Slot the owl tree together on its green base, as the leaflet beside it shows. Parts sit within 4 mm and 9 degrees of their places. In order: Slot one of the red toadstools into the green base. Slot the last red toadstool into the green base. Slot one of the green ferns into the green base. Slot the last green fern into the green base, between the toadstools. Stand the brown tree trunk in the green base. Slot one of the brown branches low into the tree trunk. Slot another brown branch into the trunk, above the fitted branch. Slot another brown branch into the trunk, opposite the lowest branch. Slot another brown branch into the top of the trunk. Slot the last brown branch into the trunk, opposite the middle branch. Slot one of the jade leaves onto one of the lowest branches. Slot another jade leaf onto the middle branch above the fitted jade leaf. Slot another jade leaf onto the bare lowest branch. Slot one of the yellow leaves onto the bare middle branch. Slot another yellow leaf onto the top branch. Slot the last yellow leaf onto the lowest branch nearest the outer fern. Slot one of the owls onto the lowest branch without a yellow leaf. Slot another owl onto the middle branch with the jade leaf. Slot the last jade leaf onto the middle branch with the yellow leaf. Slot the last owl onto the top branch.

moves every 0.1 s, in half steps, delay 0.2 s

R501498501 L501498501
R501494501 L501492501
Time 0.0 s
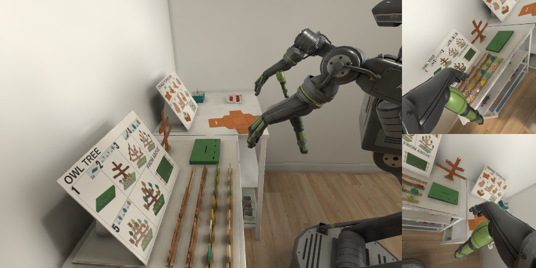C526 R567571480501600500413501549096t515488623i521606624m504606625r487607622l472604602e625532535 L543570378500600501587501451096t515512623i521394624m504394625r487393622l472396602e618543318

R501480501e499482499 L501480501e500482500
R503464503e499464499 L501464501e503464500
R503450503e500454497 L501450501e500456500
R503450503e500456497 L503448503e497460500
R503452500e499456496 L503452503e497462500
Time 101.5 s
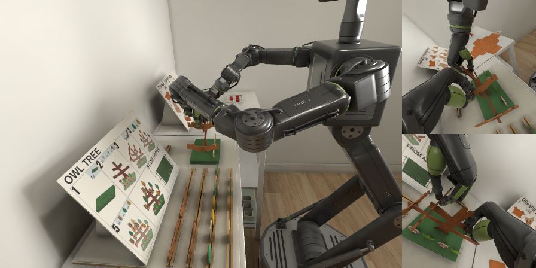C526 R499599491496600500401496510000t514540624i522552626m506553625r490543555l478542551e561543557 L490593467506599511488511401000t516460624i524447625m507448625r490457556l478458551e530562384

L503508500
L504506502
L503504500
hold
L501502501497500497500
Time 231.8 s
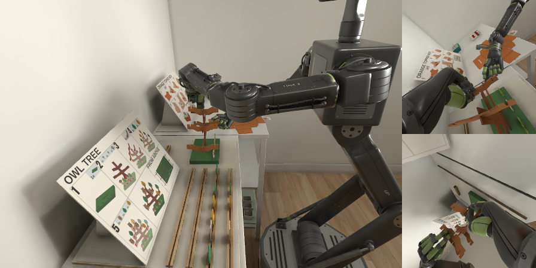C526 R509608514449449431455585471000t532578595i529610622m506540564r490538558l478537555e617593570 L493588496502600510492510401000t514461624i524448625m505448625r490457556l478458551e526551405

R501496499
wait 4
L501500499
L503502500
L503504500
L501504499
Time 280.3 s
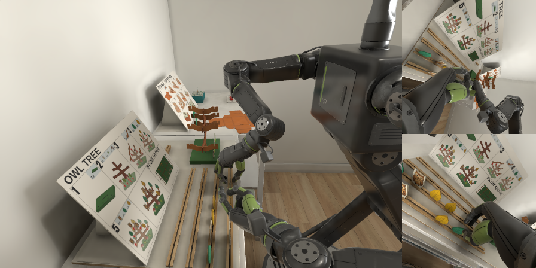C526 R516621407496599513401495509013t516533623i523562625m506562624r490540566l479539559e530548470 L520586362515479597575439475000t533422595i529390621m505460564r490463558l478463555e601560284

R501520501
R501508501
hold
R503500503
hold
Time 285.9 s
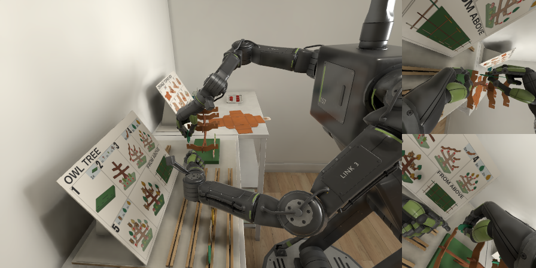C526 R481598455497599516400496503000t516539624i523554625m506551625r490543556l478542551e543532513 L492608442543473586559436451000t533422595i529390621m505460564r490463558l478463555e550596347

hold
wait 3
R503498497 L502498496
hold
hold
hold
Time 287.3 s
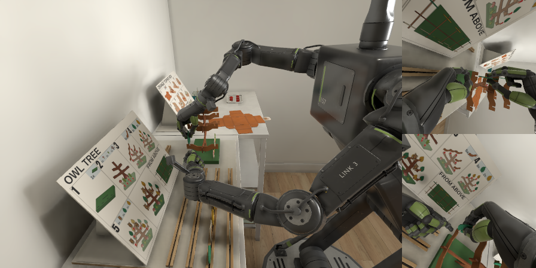C526 R482599454496599514400495501000t516539624i523553625m507551625r490543556l478542551e543533513 L491609443542474587560436452000t533422595i529390621m505460564r490463558l478463555e550596349

L501494507
L501494504
L503494500
hold
hold
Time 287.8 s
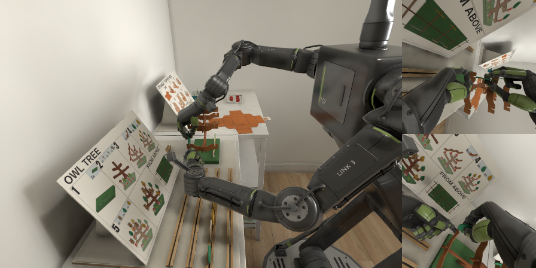C526 R482599454496599514400495501000t516539624i523553625m507551625r490543556l478542551e543533513 L491608446542474587560436452000t533422595i529390621m505460564r490463558l478463555e549596350

hold
L501498499
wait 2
R501498501500496500500t499512495
R501500501501492501500
R501500501501492501500
R503498500501494501500
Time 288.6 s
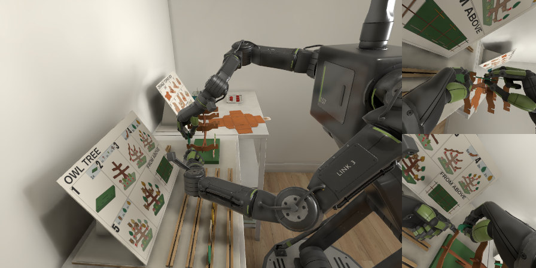C526 R481599454495599514400495499000t515539624i523553625m507551625r490543556l478542551e543533514 L491608445542474587560436452000t533422595i529390621m505460564r490463558l478463555e549596350

R503498500500496500500
hold
R501498499
hold
hold
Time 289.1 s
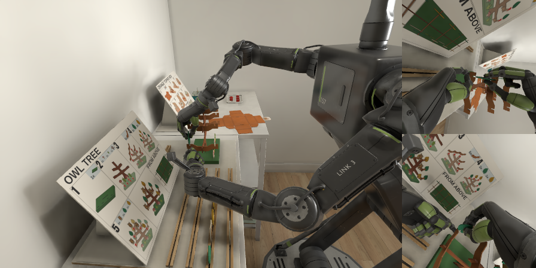C526 R481600454494599515400495495000t515539624i523553625m507551625r490543556l478542551e544533515 L491608446542474587560436452000t533422595i529390621m505460564r490463558l478463555e549596350

hold
R503498497500504503500
R503498497500506503500
R503500497
R501500499
R501502499
R501502499
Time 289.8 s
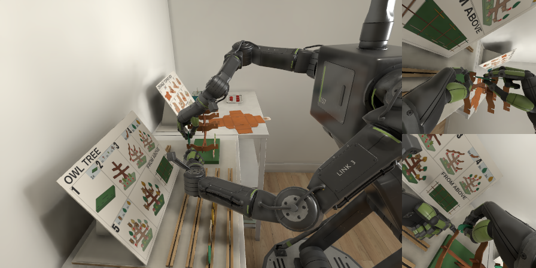C526 R482600454494599515400494497000t515539624i523553625m507551625r490543556l478542551e544534514 L491608445542474587560436452000t533422595i529390621m505460564r490463558l478463555e549596350

R503504500
R503506500
R501508499 L501496499
R501508499 L501494499
R503508500
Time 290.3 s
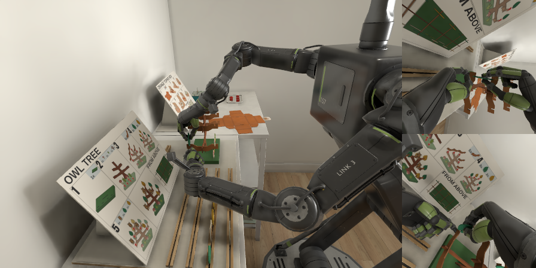C526 R481602454493599515400494497000t515539624i523553625m507551625r490543556l478542551e543535514 L491608446542474587560435452000t533422595i529390621m505460564r490463558l478463555e549596350

R503508500 L503494500
R503510500 L503494500
R503510500497498500500 Li501502501
R503506500 L503494497
R503504500
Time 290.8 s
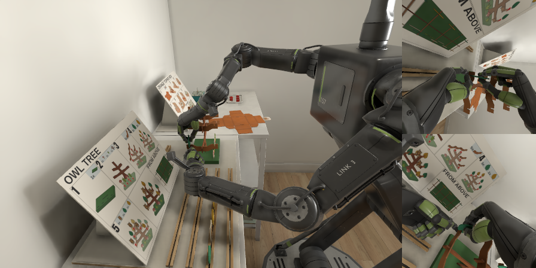C526 R482604454494599514400494497000t515539624i523553625m507551625r490543556l478542551e543536514 L491608446542474587560435452000t533422595i528389621m505460564r490463558l478463555e549596350

R503504497499498501500 Li501503501
R503506497 L503496500
R501504499
R503504500497500500500 Li502503502
L503500500i502504502
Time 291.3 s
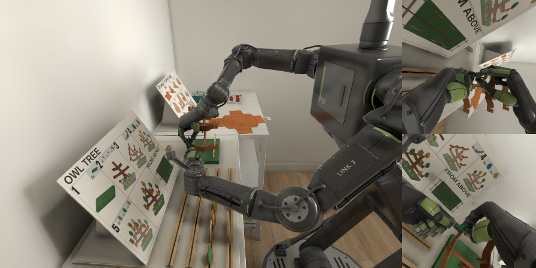C526 R482606454493599512400493496000t515539624i523553625m507551625r490543556l478542551e544537515 L491607445542474587560435453000t533422595i528389621m505460564r490463558l478463555e549596349

R503500500 L503504500i502505502
R501496499 L503506497
R501494499 L503506494
L503504494i501502500
Li500500499
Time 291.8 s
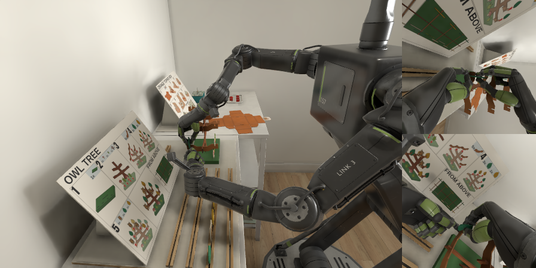C526 R482606454493599511400494496000t515539624i523553625m507551625r490543556l478542551e544537516 L491609445542474587560435452000t533422595i530392622m505460564r490463558l478463555e549596350

Li499498499
Li499497499
hold
hold
Rt500507498i500498499m499496498 L501498480
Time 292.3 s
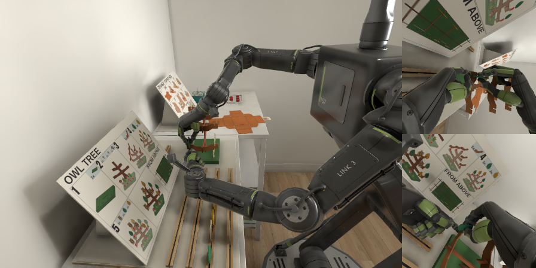C526 R482606454493599511400493496000t515539624i523553625m507551625r490543556l478542551e544537516 L491609445542474587560436452000t533422595i529391621m505460564r490463558l478463555e550596350

Rt500501500i500499500m500499500 L502496460
Rt500498500i500502500m500502500 L504488445
R503496497t500496500i500504500m500504500 L507482437501498501500
Rt500492500i500508500m500512500r500499501l500499501 L513478423501496501500e523496430
R501492499t500490500i500509500m500513499r500500503 L524476410500494500500
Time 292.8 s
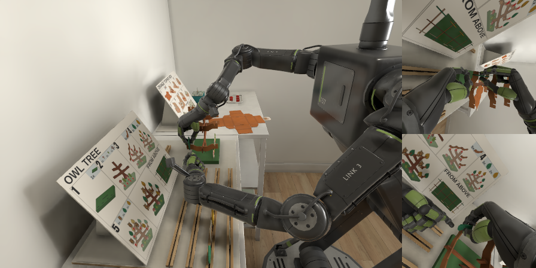C526 R482605454493599511400493496003t515536624i523555625m507553626r490543556l478542551e544537516 L491607434541474587560436453000t533422595i529390621m505460564r490463558l478463555e552597342

R503476500t500495500m500509499r500499504l501498505 L532476405500490500500
R504458499m500504500r500497504l501499504 L536474407500490503500
R506446495r500498506l501499506 L535474411500490503500
R511446485 L533476415501490501500
R524470459499502499500m500499500r500500504l500499504 L533476412501490501500
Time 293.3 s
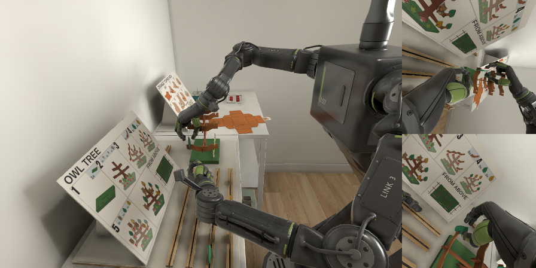C526 R482598454493599511400493496020t515529624i523564625m507565625r490540561l479540556e545534516 L499601410534476591565436459000t533422595i529390621m505460564r490463558l478463555e565595318

R540500431497504500500l500500502 L535476408499490501500e558468430
R547518416496506498500r500500502l500500501 L536476407499490501500e561462433
R549522411494506500500 L536476407501490501500e563460439
R550524413494506500500 L536474407501490501500
R550524416496506498500 L535474408500490503500
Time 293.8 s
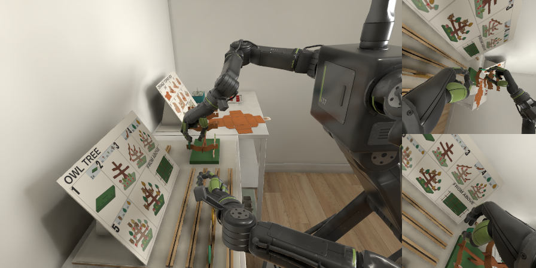C526 R491597436494599509400494500020t515529624i523564625m506564625r490540566l479539559e538533505 L507595386524477594570437466000t533422595i529390621m505460564r490463558l478463555e582586299

R549524417496504498500 L536474410500488503500
R549524417494504500500 L536476410500488503500e569460466
R550524416494506500500 L535476411500488503500e572476480
R550524416494506500500 L533478415500486503500e574492492
R549524420494506500500 L531482425500486503500e571508503
